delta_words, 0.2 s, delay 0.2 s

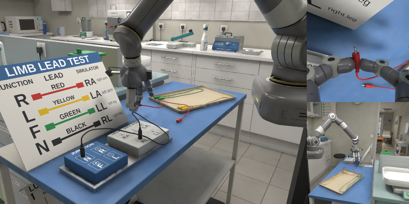R -58 330 909, 7 97 25, 23 -26 94, 6, tips 0 -17 157, 30 97 176, 0 12 159, -30 100 175. Base. Camera 409, 0 33 94, 100 -1 0

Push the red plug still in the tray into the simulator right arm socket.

R left 29 up 2 near 79 tipaway 4 cw 20 tipright 2 close 6t500504499i500500500m500493497r500500500
